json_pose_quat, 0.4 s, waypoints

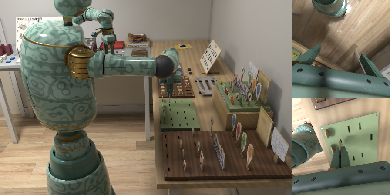R 531 -118 68, 0 0 -100, 91 -42 0, 3. L 320 222 220, 0 0 -100, 0 100 0, 110. Base. Camera -122 -1271 748, 36 81 -47, 91 -42 -2
{"right": {"position": [0.531, -0.118, 0.068], "rotation": [0.001, 0.843, 0.538, -0.002], "gripper": 0.003}, "left": {"position": [0.320, 0.222, 0.220], "rotation": [0.001, 0.000, -1.000, 0.000], "gripper": 0.110}, "base": [0.000, 0.000, 0.000]}

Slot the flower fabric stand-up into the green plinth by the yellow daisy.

{"right": {"position": [0.531, -0.119, 0.062], "rotation": [0.000, 0.843, 0.538, 0.002], "gripper": 0.000}, "left": {"position": [0.319, 0.221, 0.221]}}
